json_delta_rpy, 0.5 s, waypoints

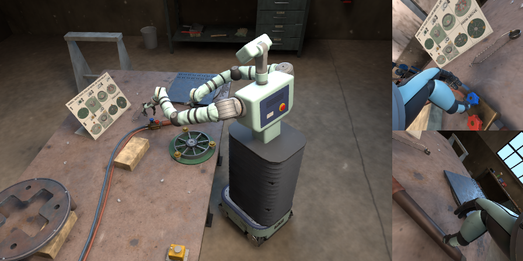R 513 135 101, 0 -1 -100, 91 -41 0, 50, tips 12 8 104, 20 70 106, 5 71 105. L 659 391 106, 0 0 -100, -62 -78 0, 38, tips 13 -14 104, 20 -65 105, 5 -65 105. Base. Camera -826 1068 1361, 61 -43 -67, -62 -78 -7

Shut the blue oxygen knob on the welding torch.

{"right": {"position": {"x": 0.3, "y": 0.0, "z": -0.2}, "grip": 0.63, "thumb": {"thumb_x": 0.1, "thumb_y": 0.1, "thumb_z": 0.0}, "index": {"index_x": 0.0, "index_y": -0.1, "index_z": 0.0}, "middle": {"middle_x": 0.0, "middle_y": 0.1, "middle_z": -0.4}}, "left": {"position": {"x": 1.1, "y": -0.7, "z": -43.2}, "rotation": {"roll": -0.2, "pitch": -0.3, "yaw": 0.3}, "grip": 0.40, "thumb": {"thumb_x": 0.0, "thumb_y": -5.5, "thumb_z": 0.0}, "index": {"index_x": 0.0, "index_y": 5.0, "index_z": 0.0}, "middle": {"middle_x": 0.0, "middle_y": 5.0, "middle_z": 0.0}}, "base": {"forward": 0.2, "left": -0.2, "turn_left": 0.0}}
